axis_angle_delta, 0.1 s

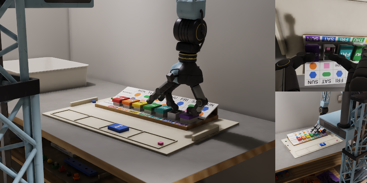R 587 -121 850, 2 8 -100, 9 99 8, 37, tips 0 -29 153, 30 125 157, 0 31 160, -30 124 157. Camera -504 -773 1199, 77 60 -22, 61 -79 0

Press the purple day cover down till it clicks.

position: -0.1 0.5 0.3; rotation: 0.98 0.15 0.10 2.4; gripper: 4.8; thumb: 0.0 -1.2 1.3; index: 0.0 0.1 -0.1; middle: 0.0 0.0 0.0; ring: 0.0 0.0 0.0
